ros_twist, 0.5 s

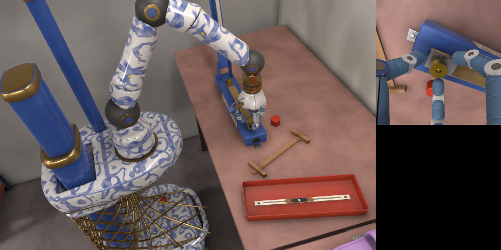R 475 -82 862, 0 0 -100, 19 98 0, 43, tips 0 -30 146, 26 15 146, -25 14 146. Camera 130 -788 1662, 11 70 -71, 94 -30 -15

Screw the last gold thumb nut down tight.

twist: {linear: {x: 0.062, y: -0.010, z: 0.002}, angular: {x: 0.00, y: 0.00, z: 0.18}}
gripper: {position: 0.033}
thumb: {thumb_x: 0.000, thumb_y: 0.000, thumb_z: 0.000}
index: {index_x: 0.000, index_y: 0.000, index_z: 0.000}
middle: {middle_x: 0.000, middle_y: 0.000, middle_z: 0.000}
